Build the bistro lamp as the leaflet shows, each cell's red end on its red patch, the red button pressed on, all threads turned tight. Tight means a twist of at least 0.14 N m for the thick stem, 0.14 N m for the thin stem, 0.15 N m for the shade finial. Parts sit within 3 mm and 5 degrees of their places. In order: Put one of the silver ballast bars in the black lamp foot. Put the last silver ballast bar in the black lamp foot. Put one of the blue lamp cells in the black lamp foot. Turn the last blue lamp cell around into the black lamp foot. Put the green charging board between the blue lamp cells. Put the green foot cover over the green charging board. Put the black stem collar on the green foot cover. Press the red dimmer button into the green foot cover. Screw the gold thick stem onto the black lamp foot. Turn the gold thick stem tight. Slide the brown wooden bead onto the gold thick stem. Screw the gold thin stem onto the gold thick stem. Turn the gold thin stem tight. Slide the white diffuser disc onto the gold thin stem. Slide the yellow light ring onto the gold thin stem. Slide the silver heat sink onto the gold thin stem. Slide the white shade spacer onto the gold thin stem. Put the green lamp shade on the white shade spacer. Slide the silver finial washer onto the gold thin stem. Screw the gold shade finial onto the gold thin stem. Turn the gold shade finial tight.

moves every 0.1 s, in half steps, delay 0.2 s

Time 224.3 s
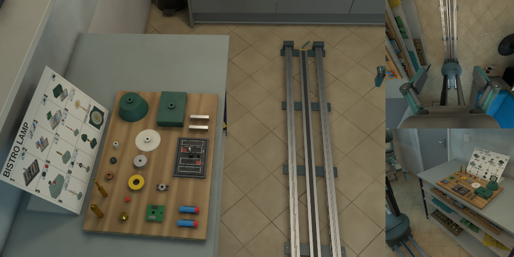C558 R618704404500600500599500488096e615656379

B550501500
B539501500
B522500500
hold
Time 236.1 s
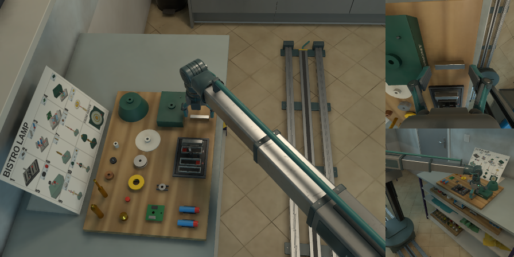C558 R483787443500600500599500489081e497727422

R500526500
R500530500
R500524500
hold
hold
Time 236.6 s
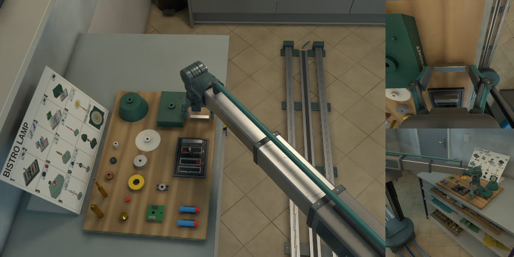C558 R483790443500600500599500489081e497730422

hold
R500500500500500500478
hold
hold
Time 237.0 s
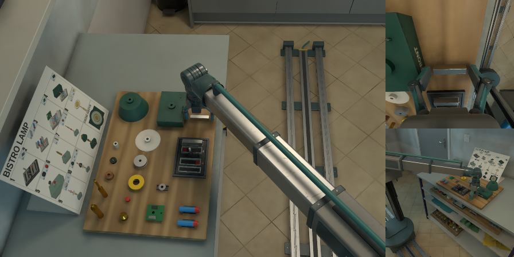C558 R483791443500600500599500489081e497731422

hold
hold
hold
hold
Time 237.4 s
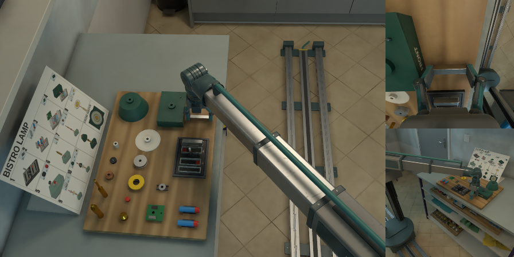C558 R483791443500600500599500489070e497731422

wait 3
R500492500
R499480498
R497454485
R495430465
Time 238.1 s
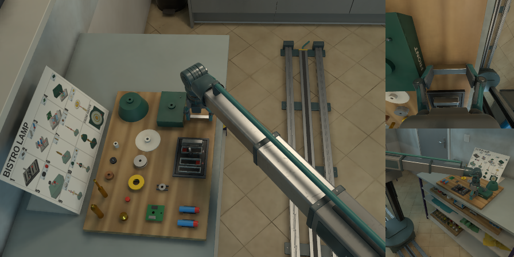C558 R483791443500600500599500489069e496731422

R488418430
R483418398
R479430374
R475442362
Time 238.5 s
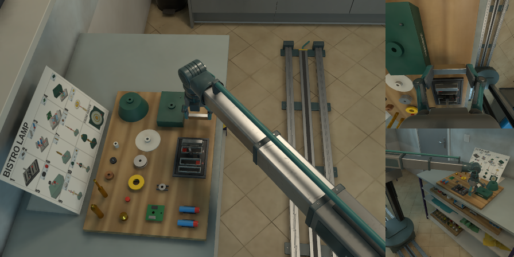C558 R482781437500600500599500489069e496723418

R475458354500500500500
R473472351
R473492351
R476514359
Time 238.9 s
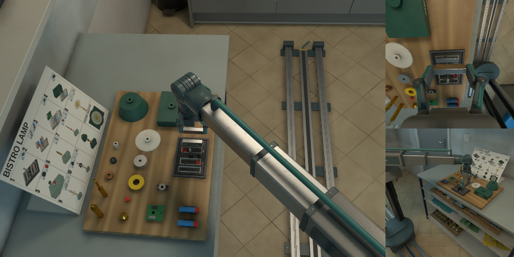C558 R478772415500600500599500489069e494715398

R481544392
R488568426
R493578461
R499572484
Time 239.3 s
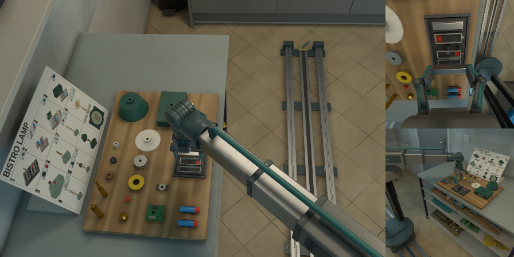C558 R474775394500600500599500489069e492715377

R498550494
hold
R500510500
hold
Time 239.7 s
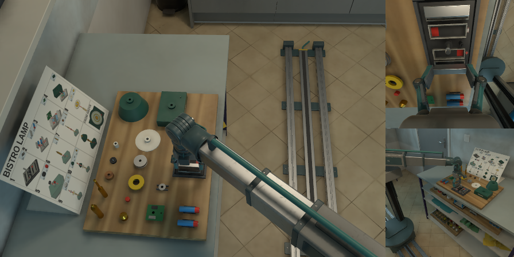C558 R474786391500600500599500489069e491725373

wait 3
R499502498
R499504498500498500500
R499508498
R500510500
